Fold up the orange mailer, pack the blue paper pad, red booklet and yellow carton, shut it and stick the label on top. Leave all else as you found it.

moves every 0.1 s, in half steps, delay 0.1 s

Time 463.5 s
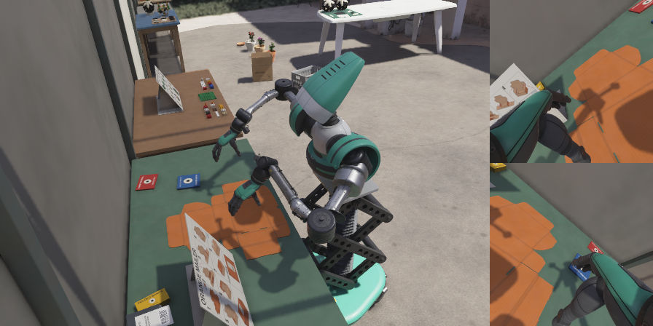C532 R462735648501600500404501473096t515488623i521606624m504606625r487607622l472604602e537682723 L483741557500600500596500527096t515512623i521394624m504394625r487393622l472396602e550715492

hold
R500492500 L500492500e503512508
R502476500e502486502 L502476502e508526524
R502460500500500502500e502482502 L502460502500500502500e512524535
R502458502e500494502 L502458500e517518539
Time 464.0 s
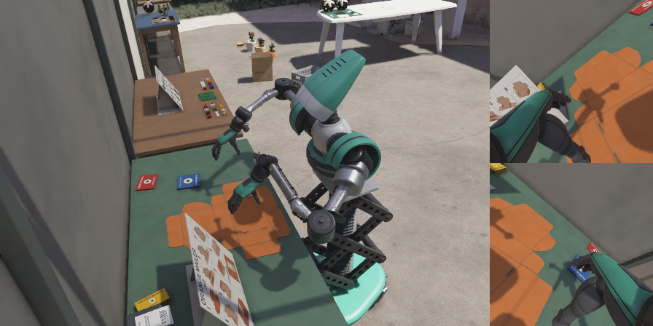C532 R462732648500600500404500473096t515488623i521606624m504606625r487607622l472604602e538681723 L483737557500600501596500527096t515512623i521394624m504394625r487393622l472396602e550718494

R502468502e498512502 L500468500e517518541
R500488500500500498500 L498486500e513530541
L498500500e506530530
Le501518514
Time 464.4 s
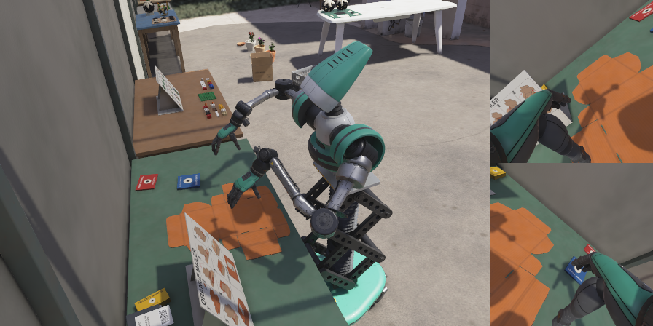C532 R463726648500600500404500473096t515488623i521606624m504606625r487607622l472604602e537682724 L483732557499600501596500528096t515512623i521394624m504394625r487393622l472396602e554722502

L498500498498500500500
hold
L502498502
B497497499
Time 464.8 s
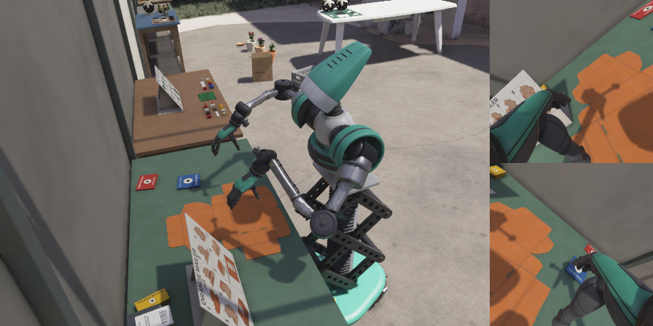C532 R462726648500600500404500473096t515488623i521606624m504606625r487607622l472604602e537682723 L483732556499600500596500528096t515512623i521394624m504394625r487393622l472396602e554725504

B491490498
B483481497
L505494508 B478476496
B478476496
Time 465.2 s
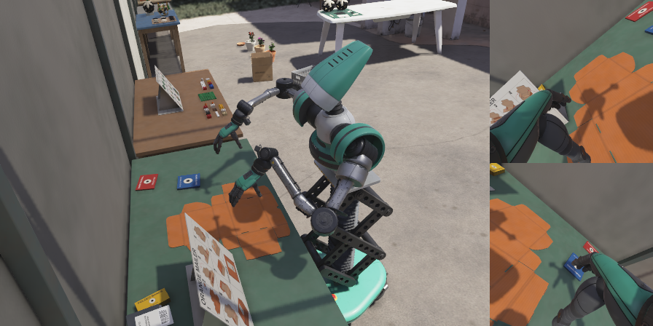C532 R465727654501600500404501473096t515488623i521606624m504606625r487607622l472604602e540682729 L485733563500600501596500527096t515512623i521394624m504394625r487393622l472396602e556725509

L502496504500500500500 B483482497
L498502494 B491491498
hold
hold
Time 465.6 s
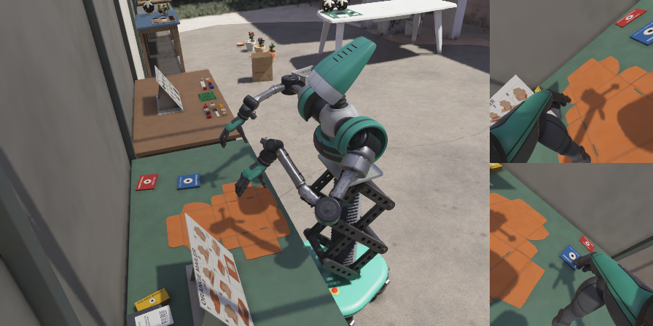C532 R471726665500600499403500474096t515488623i521606624m504606625r487607622l472604602e547682739 L490731574499600500597501526096t515512623i521394624m504394625r488393622l472396602e560725519

hold
hold
hold
hold
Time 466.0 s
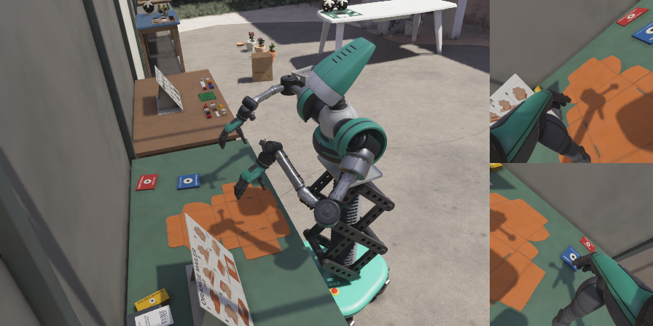C532 R470726664500600500403500474096t515488623i521606624m504606625r487607622l472604602e546682738 L490732572500600500597500526096t515512623i521394624m504394625r487393622l472396602e560725518

hold
hold
hold
hold
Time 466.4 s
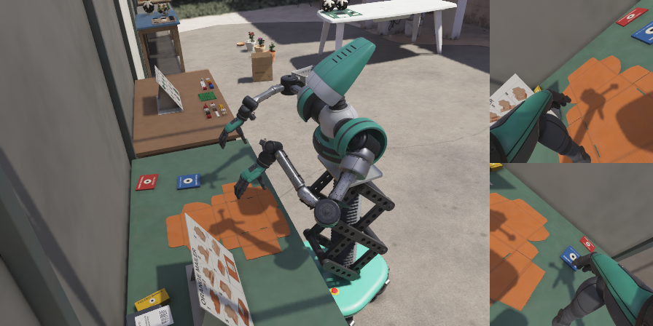C532 R470726664500600500403500474096t515488623i521606624m504606625r487607622l472604602e546682738 L490732572500600501597500526096t515512623i521394624m504394625r487393622l472396602e560725519

R502500500498500500500
R503502492494500496500
R507504481487502493500
R510506471481502489500
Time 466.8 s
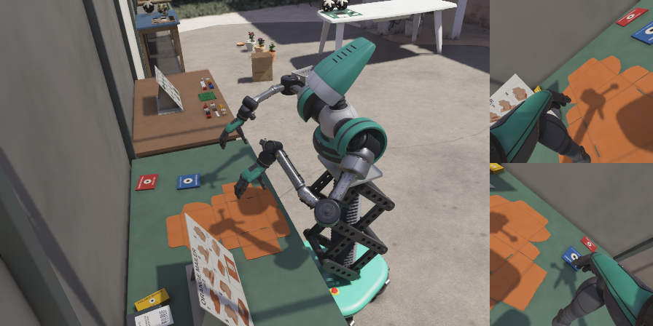C532 R471727663502600496403501474096t515488623i521606624m504606625r487607622l472604602e546682738 L490732572500600500597500526096t515512623i521394624m504394625r487393622l472396602e560725519

R513508463473502484500
R517508453464504478500
R520504442456508475500
R521498434450510469500
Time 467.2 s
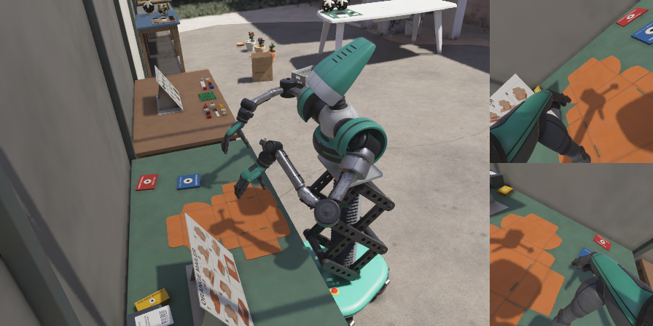C532 R475728653515595474403508476096t515488623i521606624m504606625r487607622l472604602e545686738 L490732572500600500597500526096t515512623i521394624m504394625r487393622l472396602e560725519

R523488430445510464500
R521478426439514460500
R513466429433518455500e495540490
R505452433428520449500e495540490
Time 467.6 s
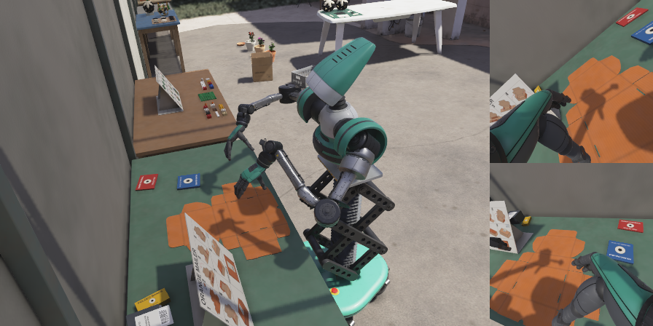C532 R480724636534569436406525478096t515488623i521606624m504606625r487607622l472604602e544694736 L490732572500600500597500526096t515512623i521394624m504394625r487393622l472396602e560725519

R496442440424524443500e497542488
R483434453421526437500e499548486
R466430470419528434500e501550482
R451434487419530428500e503554480
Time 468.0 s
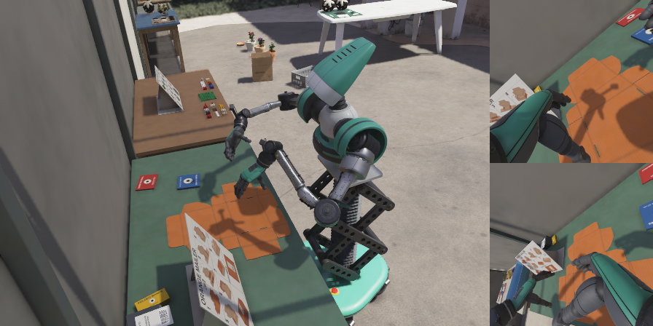C532 R478708623536506407419551472096t515488623i521606624m504606625r487607622l472604602e543703733 L490732572500600500597500526096t515512623i521394624m504394625r487393622l472396602e560725519

R434442507418532420500e504554478
R419454524413534408500e508556475
R418458538408532392500
R433468543408526386500
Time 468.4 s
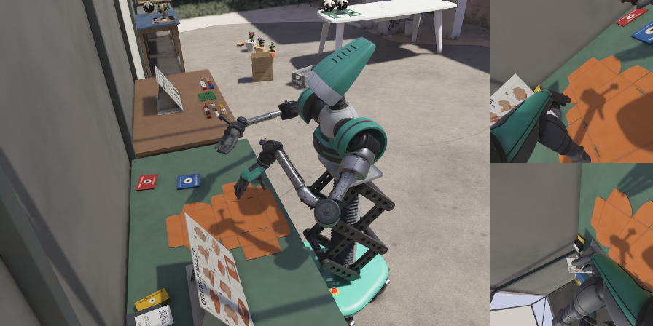C532 R460694627493438422450570449096t515488623i521606624m504606625r487607622l472604602e544715729 L490732572500600500597500526096t515512623i521394624m504394625r487393622l472396602e560725519

R451484542410518390500
R461502543410512394500
R469520540410508394500
R477538538410506396500
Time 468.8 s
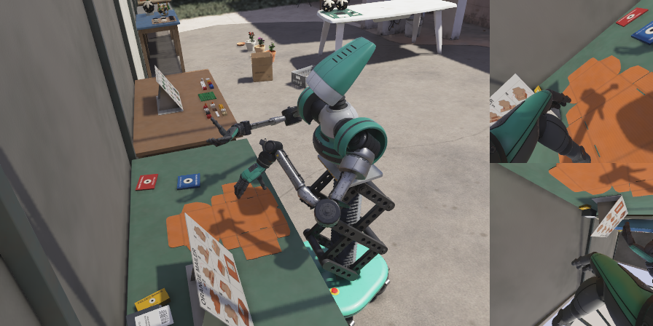C532 R447692638428436474492544411096t515488623i521606624m504606625r487607622l472604602e548722726 L490732572500600500597500526096t515512623i521394624m504394625r487393622l472396602e560725519

R488550531411506400500e525530486
R500558524413508404500e523526488
R503562520417510408500e519524489
R503566518422516411500e511520485
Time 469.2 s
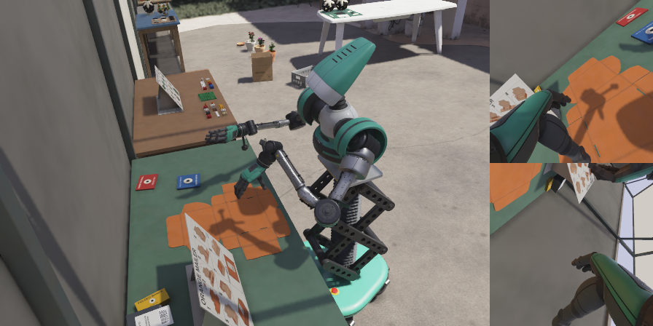C532 R444705645400497503497481402096t515488623i521606624m504606625r487607622l472604602e553728723 L490732572500600500597500526096t515512623i521394624m504394625r487393622l472396602e560725519

R503562518432522417500e503516486
R509558515443524424500e495512486
R517554509449522429500e493512486
R522548502455522435500e493510486
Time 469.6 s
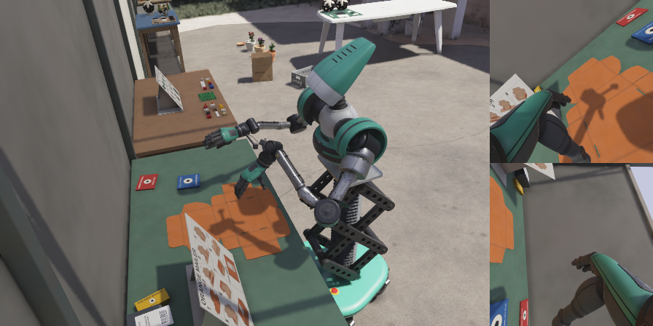C532 R446721649418557504461449424096t515488623i521606624m504606625r487607622l472604602e554732720 L490732572500600500597500526096t515512623i521394624m504394625r487393622l472396602e560725519

R526542498460522443500e493508488
R530536498466520450500e493506490
R530530498473518456500e493506492
R526522496477516462500e493504492
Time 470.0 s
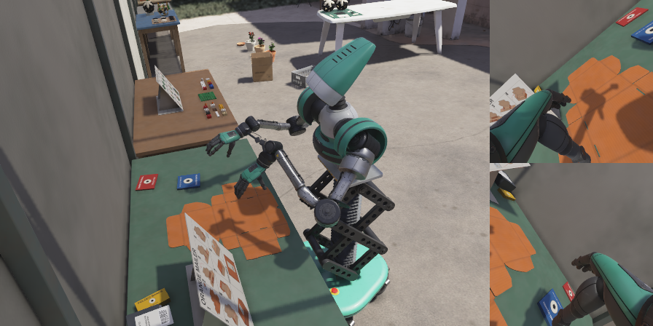C532 R453731648448585494430453447096t515488623i521606624m504606625r487607622l472604602e553734718 L490732572500600500597500526096t515512623i521394624m504394625r487393622l472396602e560725519

R524516494482512469500e493502492
R520512497486510475500e496502494
R514508499491508483500e496502496
R508504499495504490500
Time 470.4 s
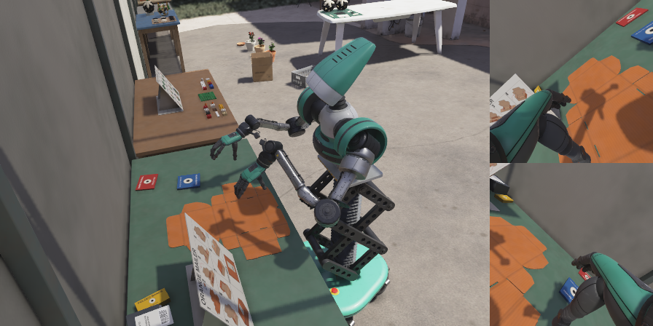C532 R459735647467593486416464459096t515488623i521606624m504606625r487607622l472604602e552735716 L490732572500600500597500526096t515512623i521394624m504394625r487393622l472396602e560725519

hold
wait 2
Ri499500500m500495500r500499500
Ri497500500m500471496r500482501l500495503
Ri496500500m501446477r501452490l503467506
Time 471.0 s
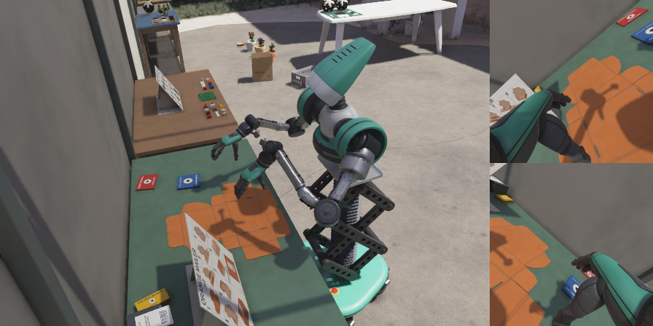C532 R459736647469594486415466460096t515488623i521606624m504605625r487607622l472604602e551735716 L490732572500600500597500526096t515512623i521394624m504394625r487393622l472396602e560725519

Ri495500500m502447460r502437461l507440489
Rm502468455r502455449l507442460
Rm501489470r501481459l502469454
Rl501494468
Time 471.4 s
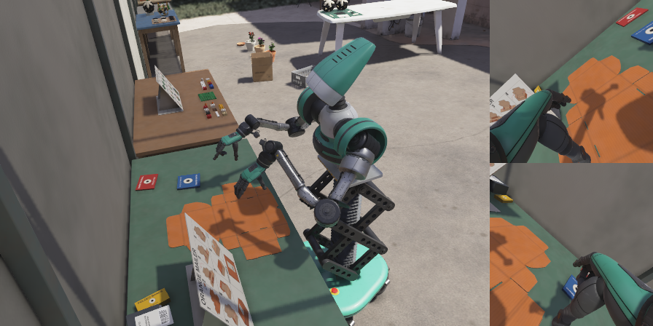C532 R459736647469594486415466460073t515488623i516605624m506546588r489542588l478545593e551735716 L490732572500600500597500526096t515512623i521394624m504394625r487393622l472396602e560725519

Rr501500496l501501491
Rr501500498l501500498
Rr500500498l501500498
Rr500500498l500500498
Rr500500498
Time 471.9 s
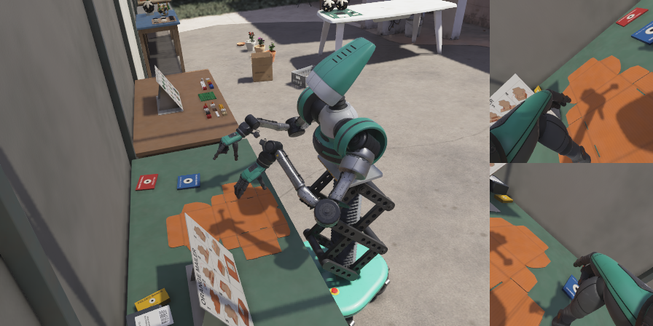C532 R459736647469594486415466460072t515488623i515605624m506544575r490540569l479539561e551735716 L490732572500600500597500526096t515512623i521394624m504394625r487393622l472396602e560725519

Rr500500498l500500499
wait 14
R498502500
R494508504502504498500e499510486
R489518511504508494500e500524468
R483530515507510491500e499536452
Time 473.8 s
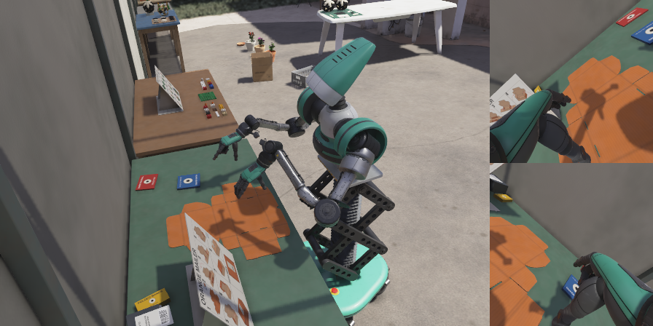C532 R459736648469594487414466461072t515488623i515605624m506544575r490540567l479539560e551736715 L490732572500600500597500526096t515512623i521394624m504394625r487393622l472396602e560725519

R481542515509512487500e497544434
R487552509511514481500e496548418
R494558498510512475500e495544406
R503562486510508473500e495538400
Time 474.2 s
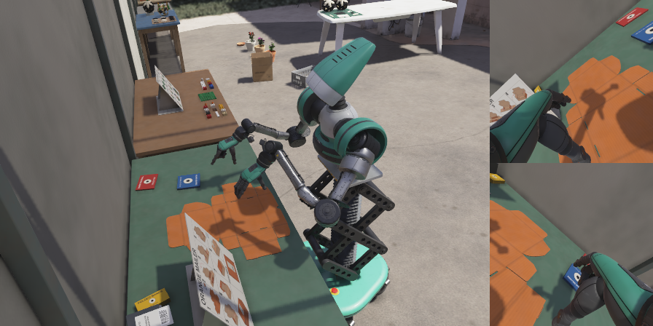C532 R456745651478597494408477467072t515488623i515605624m506544575r490540567l479539560e551744702 L490732572500600500597500526096t515512623i521394624m504394625r487393622l472396602e560725519

R512558473510502471500e495528402
R520552467508500471500e496520408
R522540464506498475500e497512422
R518526469505496482500e498506442
